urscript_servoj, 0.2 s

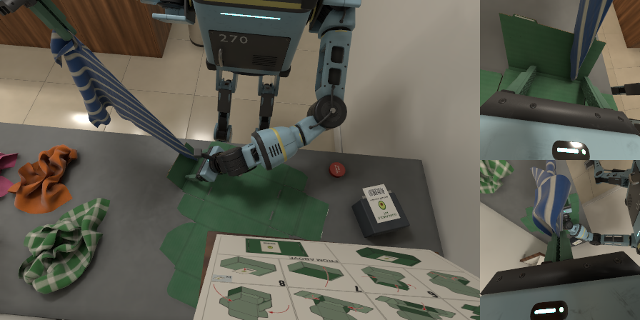R joints 151 59 -90 80 -52 110 -35, 428 -348 514, 10 42 -90, -96 28 2, 3. L joints 83 6 -87 68 104 -51 -59, 464 -144 18, -19 -68 -71, -96 27 0, 88. Torso joints 467. Base. Camera 858 29 896, -44 -2 -90, -10 99 3
servoj([2.6363, 1.0212, -1.5715, 1.3979, -0.8997, 1.9200, -0.6147]) # right
rq_move(247) # right
servoj([1.4530, 0.0984, -1.5193, 1.1817, 1.8190, -0.8926, -1.0268]) # left
rq_move(51) # left
set_torso([0.467])
set_base([0.000, 0.000, 0.0000])

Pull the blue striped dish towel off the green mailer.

servoj([2.6112, 1.0682, -1.6112, 1.5154, -0.8984, 1.8120, -0.6002]) # right
rq_move(255) # right
servoj([1.4507, 0.0906, -1.5540, 1.1619, 1.7855, -0.8992, -1.0232]) # left
rq_move(54) # left
set_torso([0.466])
set_base([0.000, 0.000, -0.0003])
